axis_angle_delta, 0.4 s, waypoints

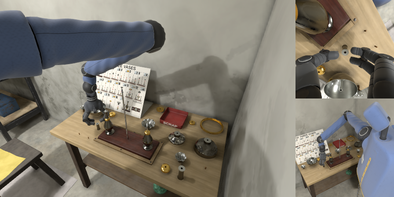R 491 -606 781, 1 2 -100, 33 94 2, 29, tips 0 -27 158, 15 24 160, -15 25 160. Base. Camera -375 -378 1493, 67 -50 -54, -61 -79 -2

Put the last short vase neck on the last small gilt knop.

position: 0.0 0.0 -3.3; gripper: 2.9; thumb: 0.0 0.0 0.0; index: 0.0 0.0 0.0; middle: 0.0 0.1 0.0
